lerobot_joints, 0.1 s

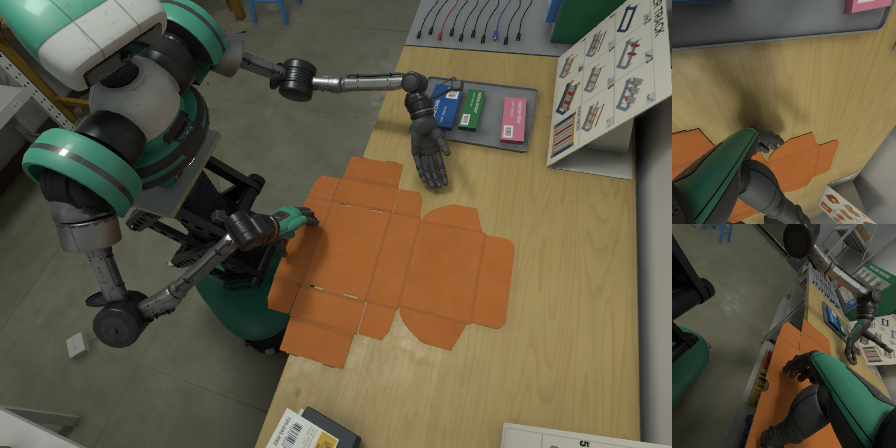R joints 19 41 -28 129 60 -78 -33, 365 -82 31, 9 -2 -100, 17 98 0, 84, tips 15 -3 125, 21 97 126, 4 96 126, -12 97 121, -28 98 106. L joints 48 22 -15 64 72 -72 120, 686 160 89, 51 -86 1, 0 1 100, 96, tips 15 12 123, 21 -105 124, 4 -106 125, -12 -107 121, -28 -105 102. Torso joints 231. Base. Camera 744 -468 889, -29 44 -85, 94 31 -15
{"right_j1.pos": 18.5, "right_j2.pos": 40.6, "right_j3.pos": -27.8, "right_j4.pos": 129.3, "right_j5.pos": 59.9, "right_j6.pos": -77.7, "right_j7.pos": -32.9, "right_grip.pos": 88, "right_thumb_x.pos": 15.0, "right_thumb_y.pos": -3.0, "right_thumb_z.pos": 124.7, "right_index_x.pos": 20.9, "right_index_y.pos": 96.6, "right_index_z.pos": 125.7, "right_middle_x.pos": 4.0, "right_middle_y.pos": 96.1, "right_middle_z.pos": 125.5, "right_ring_x.pos": -12.5, "right_ring_y.pos": 96.8, "right_ring_z.pos": 121.4, "right_little_x.pos": -28.3, "right_little_y.pos": 97.6, "right_little_z.pos": 105.9, "left_j1.pos": 47.9, "left_j2.pos": 22.1, "left_j3.pos": -14.6, "left_j4.pos": 64.4, "left_j5.pos": 71.9, "left_j6.pos": -71.5, "left_j7.pos": 120.0, "left_grip.pos": 100, "left_thumb_x.pos": 15.1, "left_thumb_y.pos": 11.8, "left_thumb_z.pos": 123.1, "left_index_x.pos": 21.0, "left_index_y.pos": -105.3, "left_index_z.pos": 124.1, "left_middle_x.pos": 4.0, "left_middle_y.pos": -106.4, "left_middle_z.pos": 125.3, "left_ring_x.pos": -12.5, "left_ring_y.pos": -107.2, "left_ring_z.pos": 121.1, "left_little_x.pos": -28.2, "left_little_y.pos": -104.7, "left_little_z.pos": 102.0, "t1.pos": 231.3, "forward.pos": 0.0, "left.pos": 0.0, "turn_left.pos": 0.0}

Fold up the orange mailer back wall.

{"right_j1.pos": 17.8, "right_j2.pos": 40.8, "right_j3.pos": -27.9, "right_j4.pos": 129.0, "right_j5.pos": 59.7, "right_j6.pos": -76.7, "right_j7.pos": -33.7, "right_grip.pos": 88, "right_thumb_x.pos": 15.1, "right_thumb_y.pos": -2.9, "right_thumb_z.pos": 124.2, "right_index_x.pos": 20.9, "right_index_y.pos": 96.8, "right_index_z.pos": 125.9, "right_middle_x.pos": 4.0, "right_middle_y.pos": 96.3, "right_middle_z.pos": 125.5, "right_ring_x.pos": -12.5, "right_ring_y.pos": 96.4, "right_ring_z.pos": 121.5, "right_little_x.pos": -28.2, "right_little_y.pos": 97.6, "right_little_z.pos": 106.1, "left_j1.pos": 47.9, "left_j2.pos": 22.1, "left_j3.pos": -14.7, "left_j4.pos": 64.5, "left_j5.pos": 71.7, "left_j6.pos": -71.5, "left_j7.pos": 120.1, "left_grip.pos": 100, "left_thumb_x.pos": 15.1, "left_thumb_y.pos": 11.9, "left_thumb_z.pos": 123.3, "left_index_x.pos": 20.9, "left_index_y.pos": -105.8, "left_index_z.pos": 124.8, "left_middle_x.pos": 4.0, "left_middle_y.pos": -106.6, "left_middle_z.pos": 124.9, "left_ring_x.pos": -12.6, "left_ring_y.pos": -107.5, "left_ring_z.pos": 120.9, "left_little_x.pos": -27.9, "left_little_y.pos": -105.6, "left_little_z.pos": 101.7, "t1.pos": 231.3, "forward.pos": 0.0, "left.pos": 0.0, "turn_left.pos": 0.0}
